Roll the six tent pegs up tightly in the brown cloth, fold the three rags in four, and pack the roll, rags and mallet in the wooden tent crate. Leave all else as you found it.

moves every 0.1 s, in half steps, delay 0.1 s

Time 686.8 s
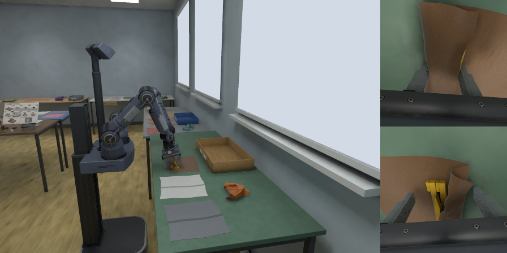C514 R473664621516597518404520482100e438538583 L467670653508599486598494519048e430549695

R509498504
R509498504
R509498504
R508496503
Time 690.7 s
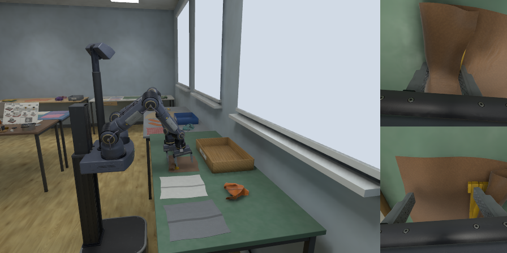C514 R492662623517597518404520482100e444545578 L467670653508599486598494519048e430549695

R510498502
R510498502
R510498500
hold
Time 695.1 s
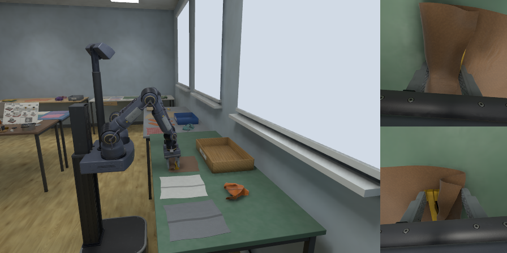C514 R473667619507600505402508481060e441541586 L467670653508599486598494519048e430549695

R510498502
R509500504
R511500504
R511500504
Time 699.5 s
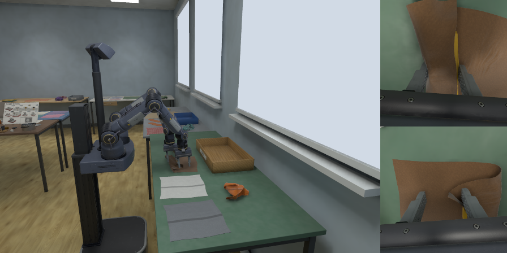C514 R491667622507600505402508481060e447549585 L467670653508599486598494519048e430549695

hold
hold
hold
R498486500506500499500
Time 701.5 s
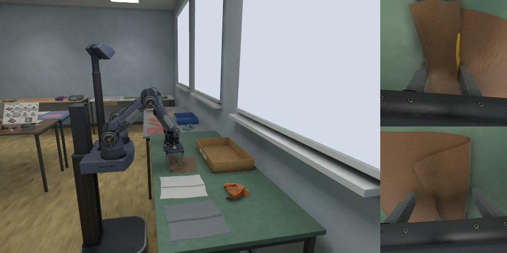C514 R475661629503599515402506482095e442542582 L467670653508599486598494519048e430549695

hold
hold
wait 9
R498500502500500500503
R496502501
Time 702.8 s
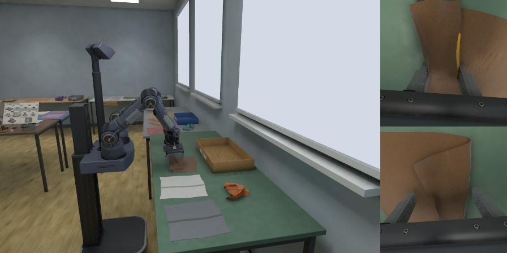C514 R475661629503599515402505482095e442542582 L467670653508599486598494519048e430549695

R496506501500500500504
R496510499
R496510499
R496510499
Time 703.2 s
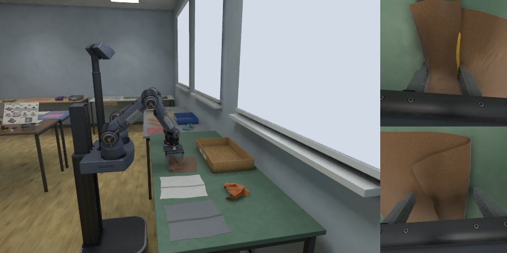C514 R475663629502599515402505482099e442543582 L467670653508599486598494519048e430549695

R496510501502498500500
R496510501
R498510500500500500500
R498510500
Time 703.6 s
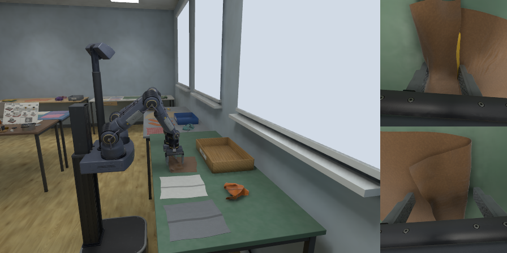C514 R474665629502599516402505481099e444544582 L467670653508599486598494519048e430549695

R498510502
R498510502
R498510500
R498510500
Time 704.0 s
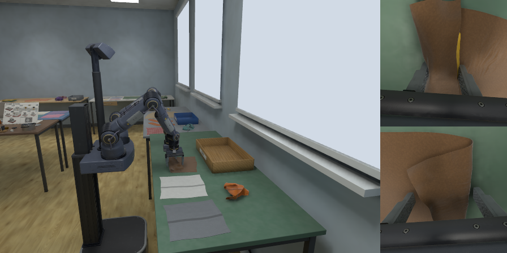C514 R474668629502599516402505482099e445546584 L467670653508599486598494519048e430549695

R498510500
hold
hold
hold
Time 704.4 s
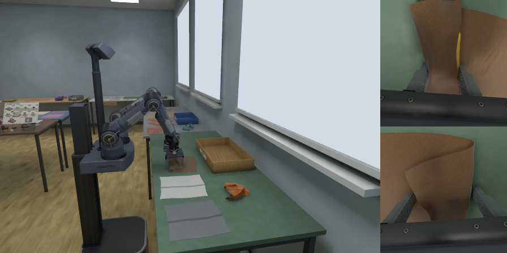C514 R474669629502599516402505482099e446547584 L467670653508599486598494519048e430549695

R496500499500500500496
R494500499
R492500499500500500496
hold
R494500501500500500496
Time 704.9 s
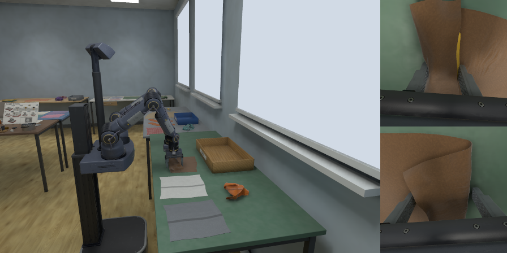C514 R473670629502599516402505482095e446547584 L467670653508599486598494519048e430549695

R492500501
R492500499500500500496
R492498499
R496498499500500500496
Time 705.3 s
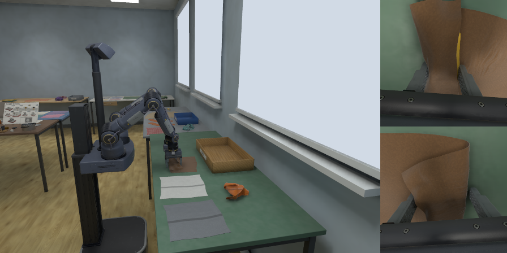C514 R472670629502599516402505481087e446546584 L467670653508599486598494519048e430549695

hold
R498498502500500500496
hold
R498498500500500498496
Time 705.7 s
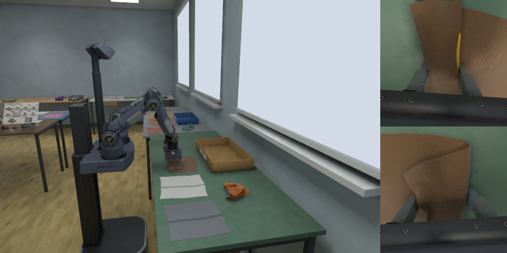C514 R472670629502599516402505481079e445546584 L467670653508599486598494519048e430549695

hold
R498500500500500500496
hold
R498498502500500500496
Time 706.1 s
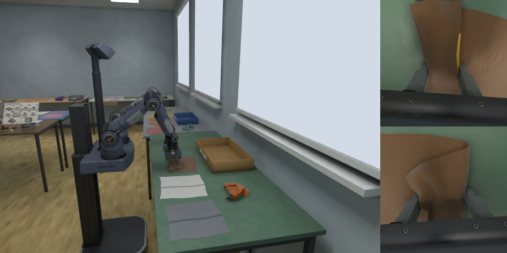C514 R472670629502599516402505481071e445546584 L467670653508599486598494519048e430549695

R498498502
R498498500500500500496
hold
R500498500500500500496
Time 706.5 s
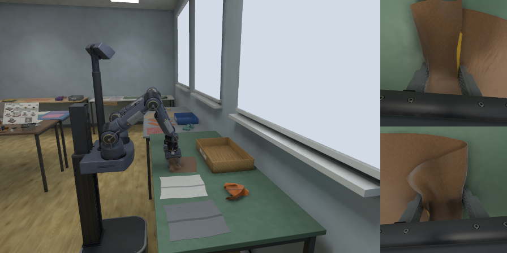C514 R472670629502599516402505481063e445546584 L467670653508599486598494519048e430549695

hold
R498500502500500498496
hold
R498498500498500500496
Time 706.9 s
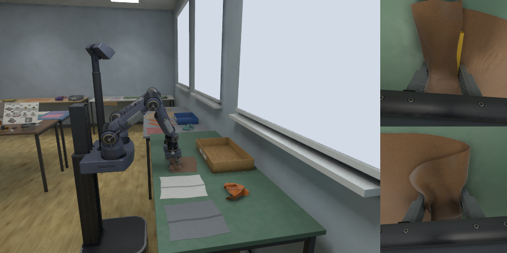C514 R472670629502599516402505481055e445546584 L467670653508599486598494519048e430549695

hold
R500498500500500500496
hold
R500498500500500498496
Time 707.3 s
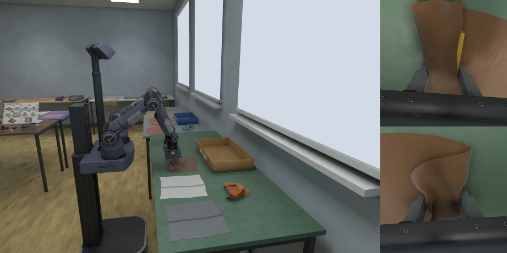C514 R472670629502599516402505481053e445546585 L467670653509599486598494519048e430549695

R500500500500500498505
hold
hold
R498496500496502509500 L496496501498502510500
R496492499495502517500 L494492501496502520500
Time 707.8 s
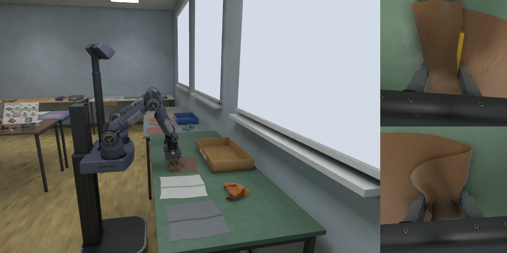C514 R472670629502599516402505481053e445546585 L467670653509599486598494519048e430549695

R498490500496500522500 L496490501496502524500
R498490500496500522500 L494490501496502524500
R498490498496502524500 L494492499496502522500
R498490500496502522500 L494492499496502522500
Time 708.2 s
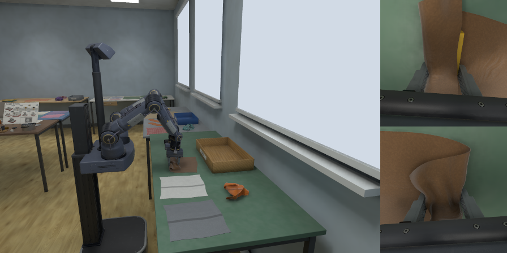C514 R471668629488598513402490481053e448550582 L467668653493598484598510519048e432554701

R498492500496500522500 L494492501496502524500
R498492500496500522500 L496492501496502524500
R498492500496500522500 L496492501496502524500
R498492500496502522500 L496492499496500522500
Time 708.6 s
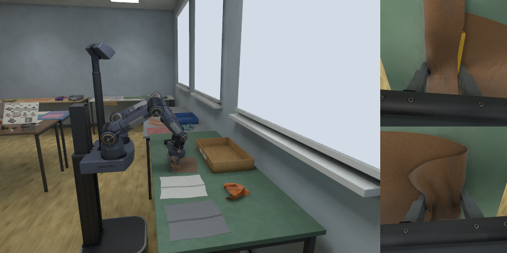C514 R471667629472595510405474482053e451555582 L466667653477596481595526517048e435560704

R498492500496502522500 L494492499494500521500
R498492500496500522500 L494492499494500521500
R498492500494500521500 L496492499496502524500
R496492499494500521500 L496490499496502524500
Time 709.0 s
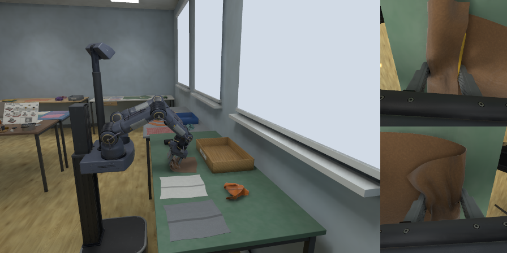C514 R471665629457590507411458483053e454561583 L466666653463590478590541517048e437566705

R496492499496500522500 L496492501496502524500
R498494500496500522500 L494492501494500521500
R498494500496502522500 L494492501494500521500
R498494500494500521500 L496492499496500524500
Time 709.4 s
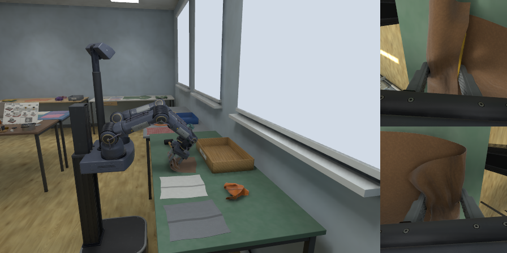C514 R470664629443582504419444484053e457567586 L466664653449582476582556515048e440573703

R496494499494500521500 L496492499496502524500
R496494499496500522500 L496494499496502524500
R496494499496500522500 L496494501494500521500
R496494499496500522500 L496494501494500521500
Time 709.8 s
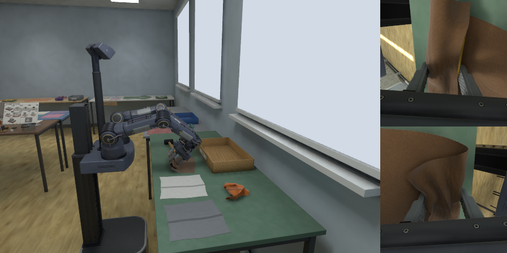C514 R470663629430572502429431487053e460575589 L465663653436572473571569513048e443582701

R496494499496500522500 L496494501496500524500
R496494499496500522505 L496494499496500522500
R496496499496500522500 L496494499496500522500
R496496499494500519505 L496494501496500520500
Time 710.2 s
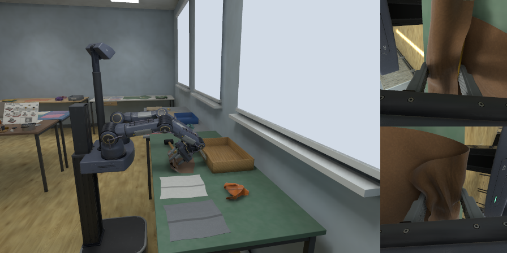C514 R470662629419559500441420489053e462584593 L465662653425559471559580510048e444592697

R496496499496500513500 L496496501497500514500
L496496501
R498498500500500500500
hold
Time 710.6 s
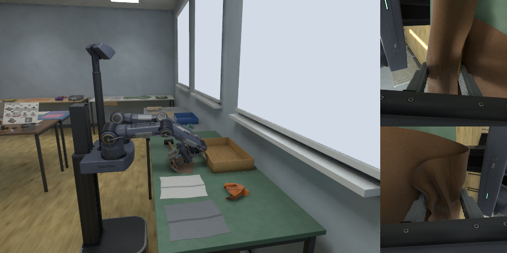C514 R470661629414551499449414491052e462590596 L465661653419551470551586509048e445598694

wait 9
L496496499
hold
L494494499
L494494499500500500514
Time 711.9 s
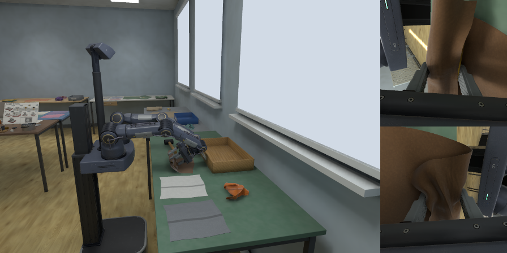C514 R470661628414551499449414490052e462590596 L465661653420551470551586509048e445598694

L494494499
L494494499
hold
hold
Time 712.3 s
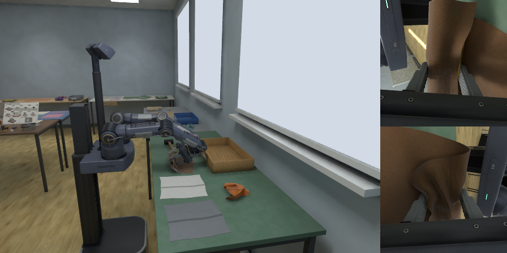C514 R470661628414551499449414490052e462590596 L465661652420551470551585510056e445597695

hold
hold
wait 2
L506492503e504504480
L515484505500498500505e502498466
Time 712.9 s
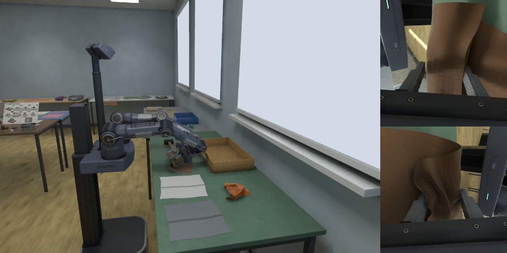C514 R470661628414551499449415491052e462590596 L464661652420551470551586509062e445597695

L520482504501498492500e503488474
L520484504503500484511e499476492
L513488504504500476500e497450508
L506492503506500469505
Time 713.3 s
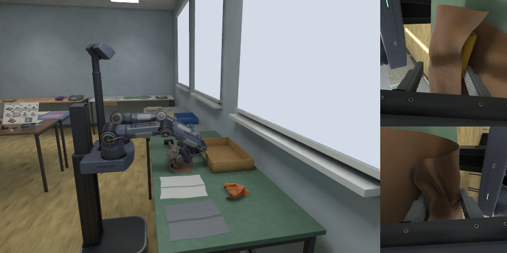C514 R470662628414551499449415491052e462590596 L469658653423556470555583511073e445593691

L502496502506500465500
L498496500506500465500
L496496499506500465500
L496496501506500465500
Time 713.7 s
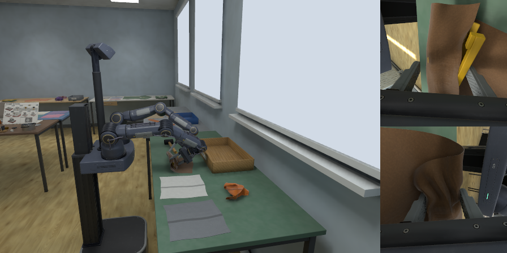C514 R470661629414551499449415491052e462590596 L470657653438574473573567514078e442575695

L496496501506500467500
L496496501506500467503
L494496499506500465500
L494496499508500465500
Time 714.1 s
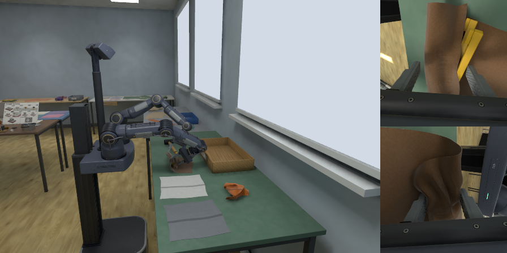C514 R470661629414551499449415491052e462590596 L469656653459588477588545516078e436560697

L494496499508500465500
R496498499500500500505 L494496499506500465500
L494496499506500465500
L494498501506500465500
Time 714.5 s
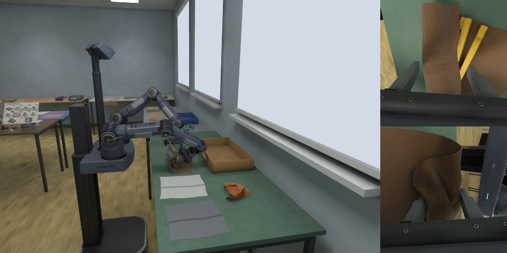C514 R470661628414551499449414491052e462590596 L468656653483597482596520518081e428548697

L494498501506500465500
L494498499506500465500
L494498499508500467500
L494498499508500465496
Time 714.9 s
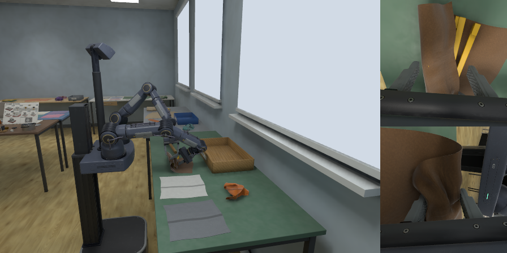C514 R470661628414551499449414491051e462590596 L467656653509599486598493518081e421538691

L496500499506500465500
L496504499506500465496
L496506499506500467500
L498504498506500469500
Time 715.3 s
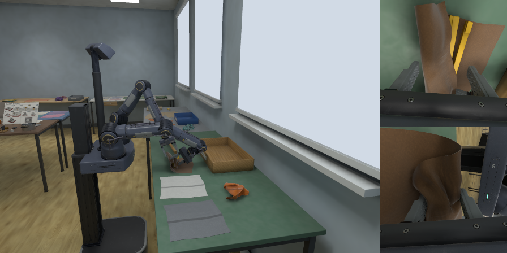C514 R470661628414551499449414491051e462590596 L467657653534594491593468517081e412532673

L500500500504500478495
L500498502502500490500
hold
L498500502
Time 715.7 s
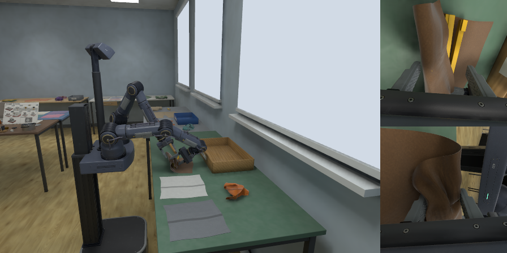C514 R470661628414551499449415491051e462590596 L467657653548587493587453516076e405535654

hold
hold
hold
hold
hold
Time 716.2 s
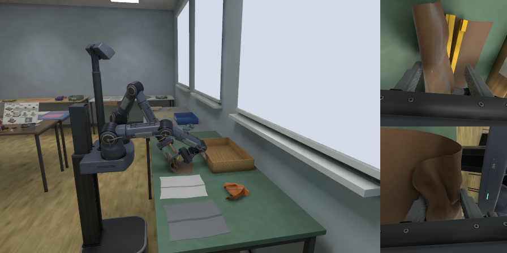C514 R470661628414551499449414491051e462590596 L467657653548587494587453516072e405535654

hold
hold
hold
hold
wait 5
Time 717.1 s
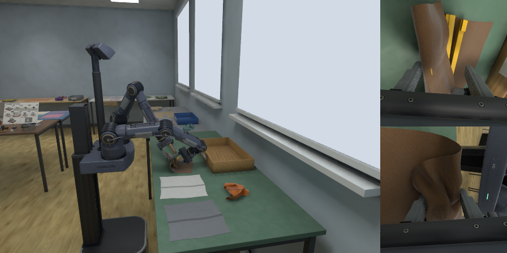C514 R470661628414551499449415491051e462590596 L467657653548587494587453516072e405535654

hold
hold
hold
hold
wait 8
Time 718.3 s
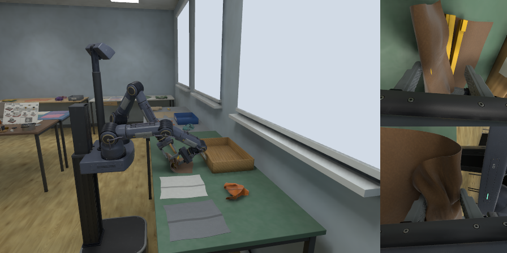C514 R470661628414551499449414491051e462590596 L467657653548587494587453516072e405535654

hold
hold
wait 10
L498498500500500502513
L499498496494502509500
